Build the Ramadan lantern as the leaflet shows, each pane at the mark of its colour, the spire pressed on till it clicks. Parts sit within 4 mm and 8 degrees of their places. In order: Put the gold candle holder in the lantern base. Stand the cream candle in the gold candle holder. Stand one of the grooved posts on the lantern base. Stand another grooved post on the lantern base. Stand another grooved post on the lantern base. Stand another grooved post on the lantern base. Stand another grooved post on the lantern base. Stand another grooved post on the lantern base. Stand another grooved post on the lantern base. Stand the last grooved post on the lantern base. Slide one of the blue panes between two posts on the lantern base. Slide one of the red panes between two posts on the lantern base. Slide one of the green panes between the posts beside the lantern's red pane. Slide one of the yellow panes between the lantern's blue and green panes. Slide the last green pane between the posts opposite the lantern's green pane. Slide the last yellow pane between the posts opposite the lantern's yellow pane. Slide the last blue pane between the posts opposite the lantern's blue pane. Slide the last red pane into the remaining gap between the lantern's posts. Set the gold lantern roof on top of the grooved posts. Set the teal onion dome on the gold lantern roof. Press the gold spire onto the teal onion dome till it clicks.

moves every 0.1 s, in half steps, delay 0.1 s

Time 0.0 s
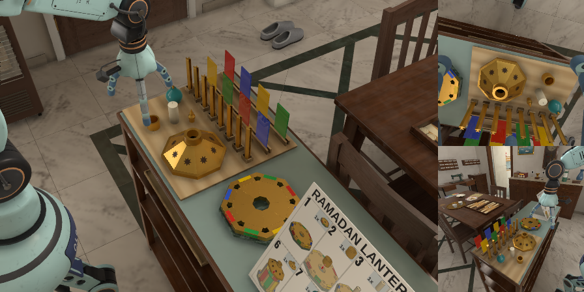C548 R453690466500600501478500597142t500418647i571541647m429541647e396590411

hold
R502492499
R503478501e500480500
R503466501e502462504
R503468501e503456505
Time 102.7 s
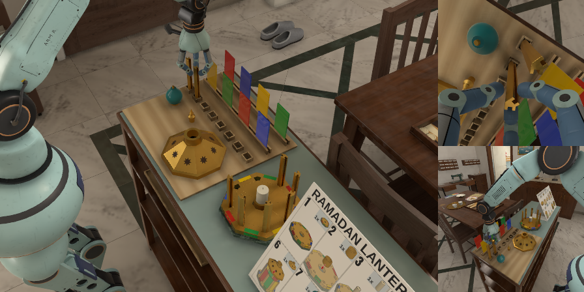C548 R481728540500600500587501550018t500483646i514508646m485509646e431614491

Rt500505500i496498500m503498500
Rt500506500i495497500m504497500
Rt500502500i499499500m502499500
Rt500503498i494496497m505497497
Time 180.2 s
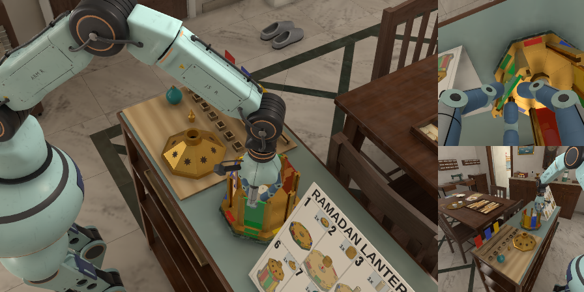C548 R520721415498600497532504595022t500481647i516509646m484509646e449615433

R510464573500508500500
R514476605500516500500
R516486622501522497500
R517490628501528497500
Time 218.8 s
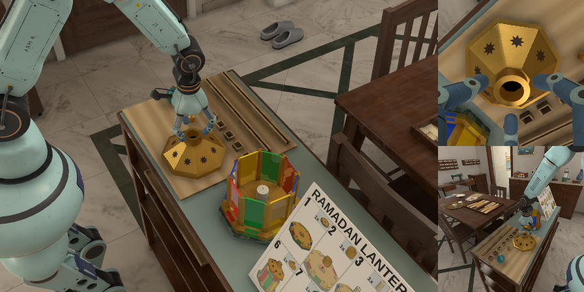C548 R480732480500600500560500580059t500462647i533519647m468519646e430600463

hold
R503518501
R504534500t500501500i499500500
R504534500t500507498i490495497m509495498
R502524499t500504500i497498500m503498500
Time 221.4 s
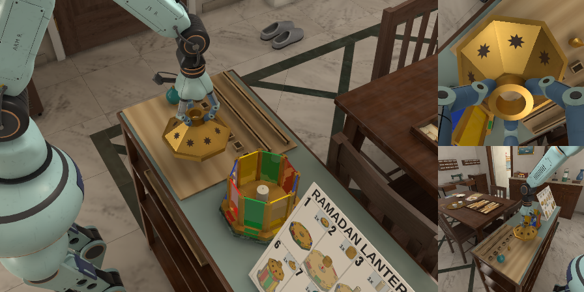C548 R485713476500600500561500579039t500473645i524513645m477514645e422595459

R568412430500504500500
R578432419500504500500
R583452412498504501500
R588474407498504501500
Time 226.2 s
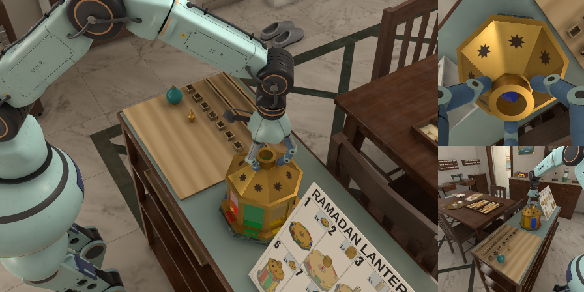C548 R526707432500600500568500574052t500466647i529517647m471517646e447612441

R496462506t500494500i505503500m495503500
R489454519500498500500
R477458538500496500500m495503500
R459476570500492500500
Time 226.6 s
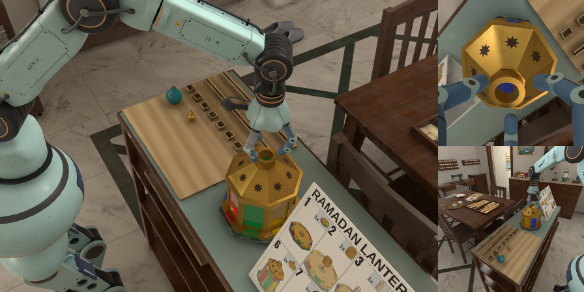C548 R524698437500600500567500575062t500461647i534519647m466519647e442607443

R444496593500486500500
R437508603500480500500
R436516605500476500500
R436524605501474502500
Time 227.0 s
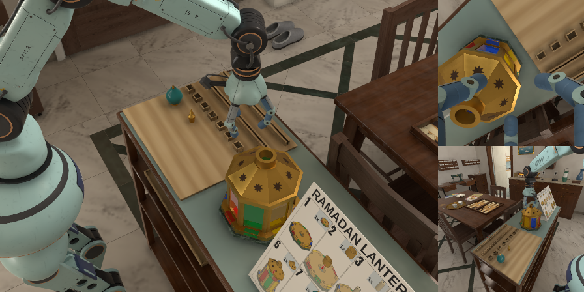C548 R511699458501600499555500583064t500460647i534520647m465520647e432600452

R435528604501472502500
R435530606501472502500
R438530605501474502500
R437534603501474502500
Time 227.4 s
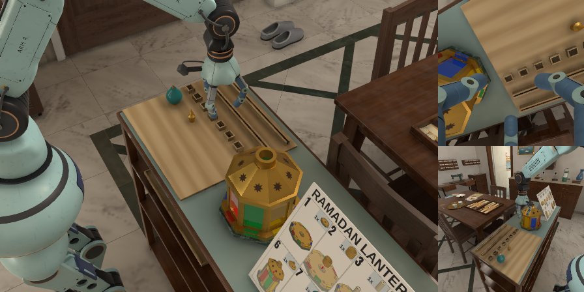C548 R498705478500600499540501592064t500460647i534520647m465520647e427597458

R437536603503472501500
R438538605503472501500
R438540605502472499500
R439542602500472500500
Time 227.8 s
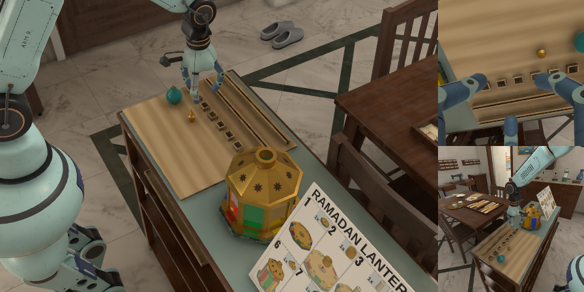C548 R483714504501600499517501599064t500460647i534520647m465520647e423598470

R438544600501474502500
R440546599503476501500
R444548593503480501500
R452544580501486502500
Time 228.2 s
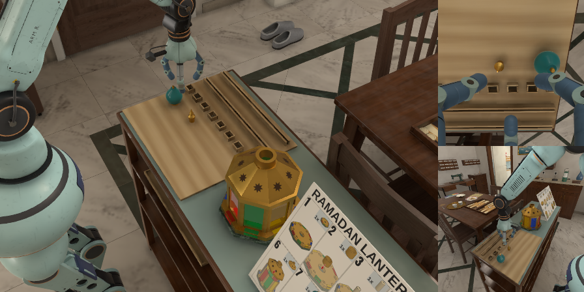C548 R471723523500600499501501600064t500460647i534520647m465520647e423601479

R462540563503490501500
R475534544
R484530526502498499500
R494526510
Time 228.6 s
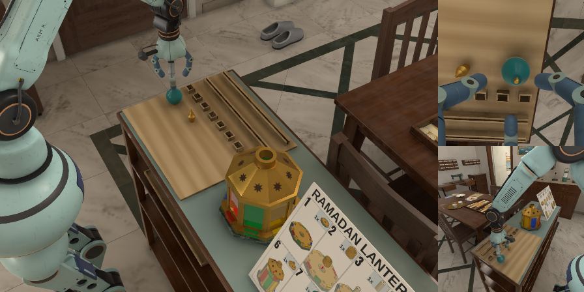C548 R464731535500600500495500600064t500460647i534520647m465520647e423607488

R499522503
R500516500
R500512500
hold
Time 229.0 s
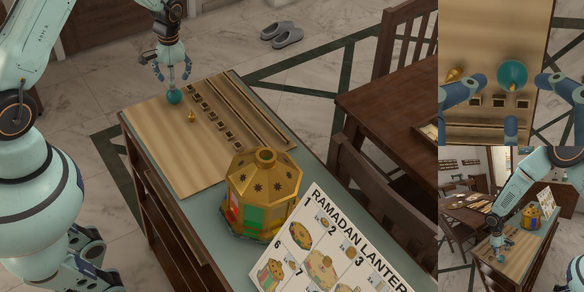C548 R463736536500600500494500600064t500460647i534520647m465520647e424610491

hold
hold
R499520498
R499542498
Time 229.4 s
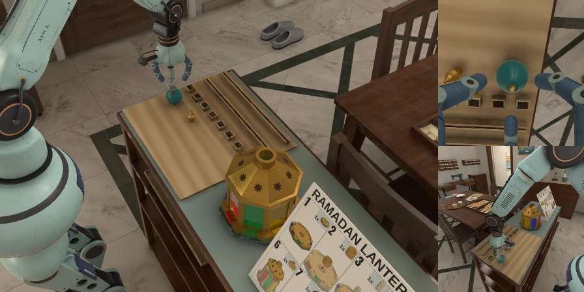C548 R463736536501600500494500600064t500460647i534520647m465520647e424610491

R500548500
R498542501
R497536499
R500534500i499500500
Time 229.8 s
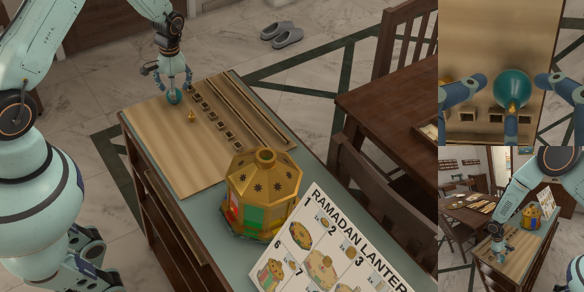C548 R463746536500600500494500600064t500460647i534520647m465520647e428615495

R500526500t500505499i494497499m506497499
R500518500t500503500i498499500m503499500
R500510500t500506499i492495498m508495498
R500504500t500499500i500500501m500500501
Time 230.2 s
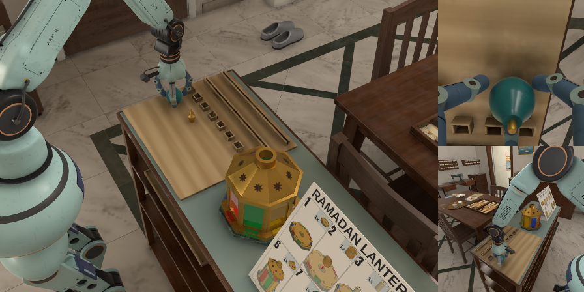C548 R463751536500600500494500600056t500464646i531518646m469518646e430618497

Rt500499500i501501500
Rt500503501i497499501m502499501
Rt500504501i496498500m504498500
Rm505497500
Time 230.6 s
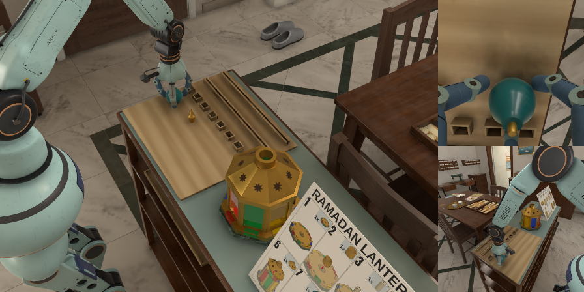C548 R463751536500600500494500600053t500465646i529517647m470517647e430618497

Rt500505500i496497500m505497500
Rt500506500i501500500m500500499
Ri501500500m499500500
Rt500503499i494497498m506497498
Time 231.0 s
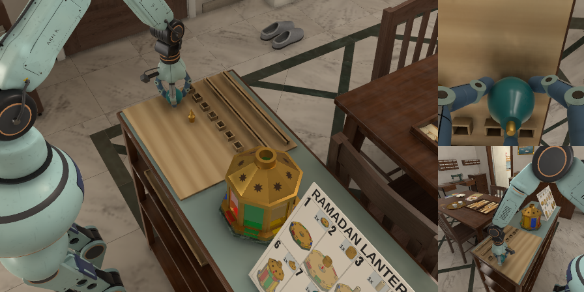C548 R463751536500600500494500600047t500471647i528516647m472516647e430618497

Rt500508497i486492495m516491495
Rt500514494i479488491m524486490
Rt500516493i478489490m524487489
Ri479490491m522487490
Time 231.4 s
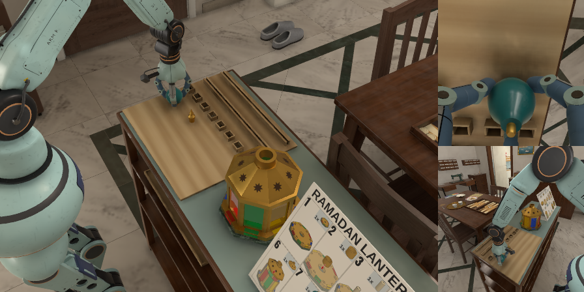C548 R463751536500600500494500600043t500472646i526514646m474515647e430618497

Rt500515494
Ri479491491
hold
hold
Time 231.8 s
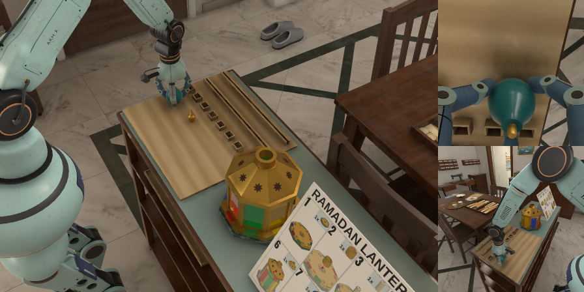C548 R463751536500600500494500600042t500472646i526514646m474515647e430618497

R503480496
R507460487500502500500
R522446460500506500500
R540438433498510501500
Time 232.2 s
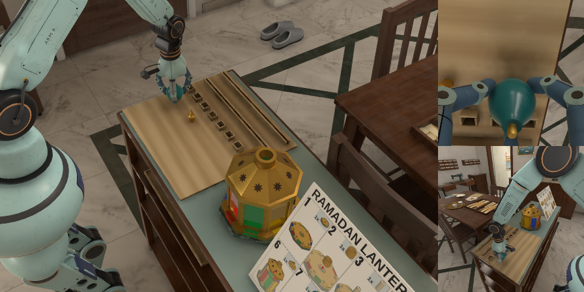C548 R465744532501600500496500600042t500472646i526514646m474515647e428613492

R553434413499518503500
R559436403500524500500i478491491
R560438401500530500500
R559440399498532501500
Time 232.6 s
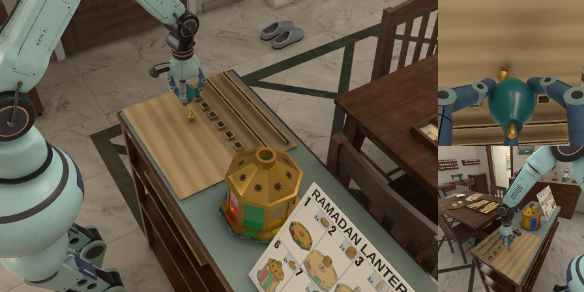C548 R478730512500600501514499599042t500472646i525514646m474515647e429604477

R561442398498532501500
R563444397497532499500
R563444397497534499500
R563446397497534499500
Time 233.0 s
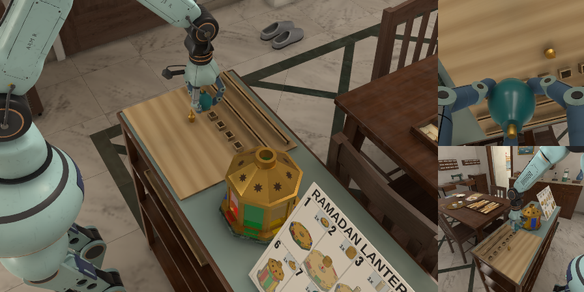C548 R491718490500600500537500593042t500472646i525515646m474515647e429600465

R563446397499532498500
R563448397499532498500
R563450397498534501500
R564450395498534501500i478492491m523488489
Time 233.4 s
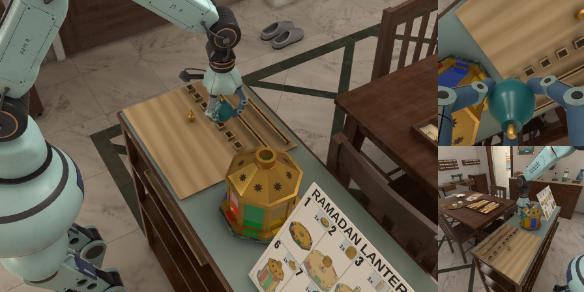C548 R503707470500600501556499583042t500472646i525515646m474515647e430599457

R565452396497532499500
R563456397497530499500
R557462404499524498500
R550470417499516498500
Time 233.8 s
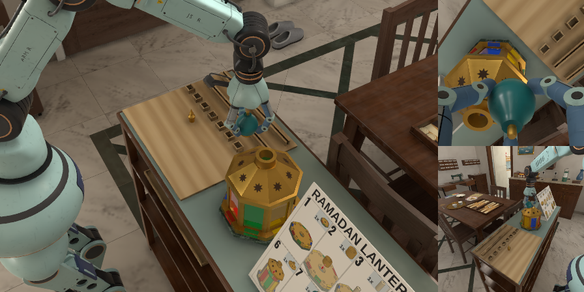C548 R517697447500600500574500567042t500472646i525515646m473515647e435602449

R540480433499510498500
R530490452
R520500468
R513508480498502501500
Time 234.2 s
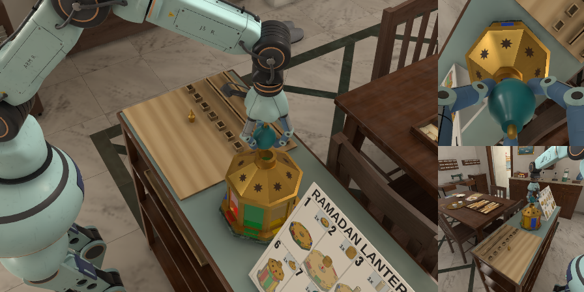C548 R525694434501600500578499562042t500472646i525515646m473515647e441606442

R505512493
R501512497
R500508500
hold
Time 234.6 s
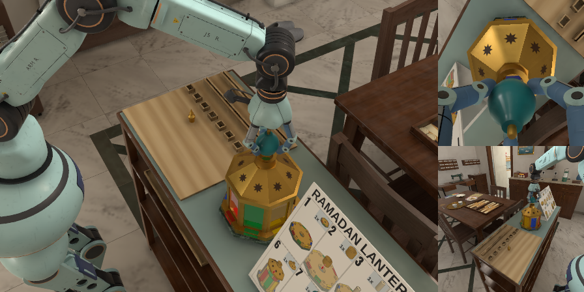C548 R526696432500600500579500562042t500472646i525515646m473515647e443608441

Rt499513495m524489490
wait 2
R498504501499500498500
R499508503
R499508503
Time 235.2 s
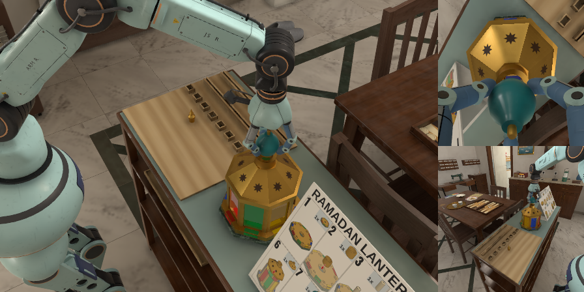C548 R526697432501600499579500562042t500472646i525515646m473515647e443608441

R501508502
R502508499
R500508500
R500508500
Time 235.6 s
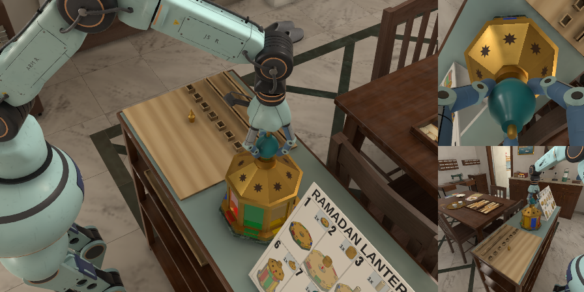C548 R526699432501600499579500562042t500472646i525515646m473515647e443609441

R500506500
R500506500
R500508500
R500508500t499513495i479492492m524489489
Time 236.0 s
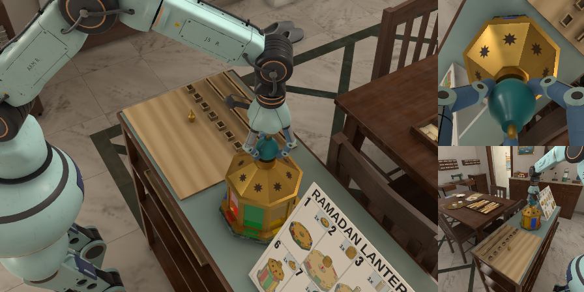C548 R526700432501600499579500562042t500472646i525515646m473515647e444609441

R500506500
R500504500
hold
hold
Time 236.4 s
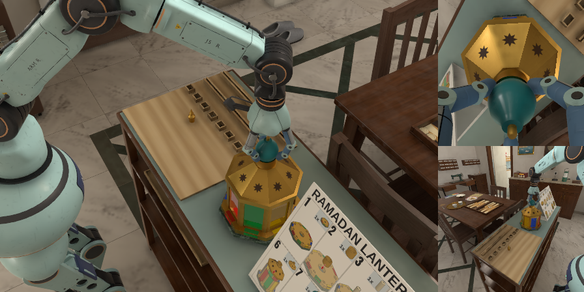C548 R526702432501600499579500562042t500472646i525515646m474515647e444609441

Rt500506498i489496497m513494496
Rt500499500i499500500m501500500
Rt500498500i502501500m498501500
Rt500496500i503502500m497502500
Rt500493500i506504500m495503500
Rt500493500i506503500m495503499
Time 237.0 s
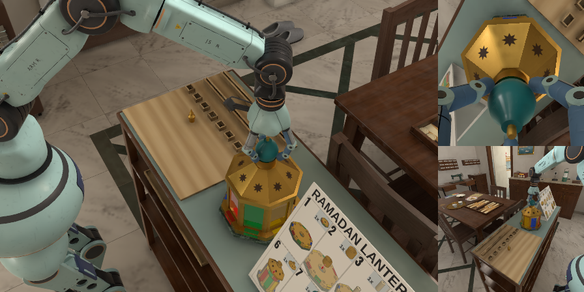C548 R526702432501600499579500562049t500469646i528517646m471517647e444609441

Ri504502500m497502499
Rm499501500
hold
hold
R500482500
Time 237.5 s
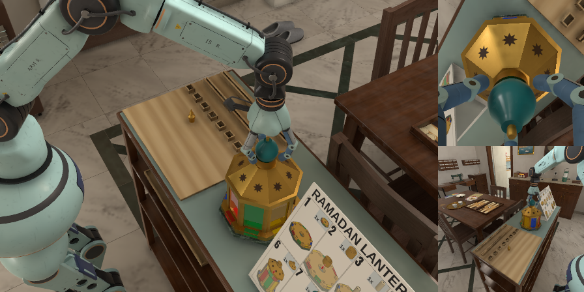C548 R526702432501600499579500562059t500463646i532519647m467519647e444609441

R500462500
R498444501
R496438506t500505501i495497500m506497500
R485452528500498500500t500511501i490494500m511494500
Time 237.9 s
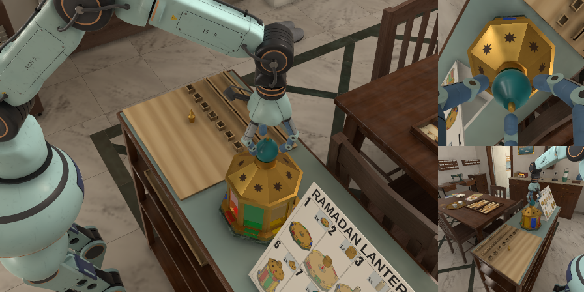C548 R526691433501600499579500562058t500464646i532519647m468519647e441606442

R469470554500494500500t500511500i490494500m510494500
R452498582500486500500t500503499i496497499m505497499
R441520601500480500500t500509497i489493496m511493496
R435536608501476502500t500503499i497498499m504497498
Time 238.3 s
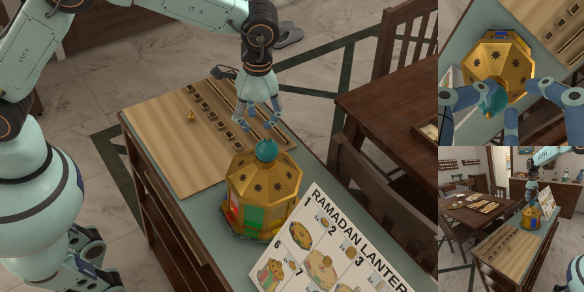C548 R516690449502600499573499569036t500473646i522513646m478513646e432600449

R437544607501472502500t500509498i490494497m510494496
R441550605501472502500t500497502i503502502m497502502
R441552601501472502500t500497502
R441556601501472502500t500496502
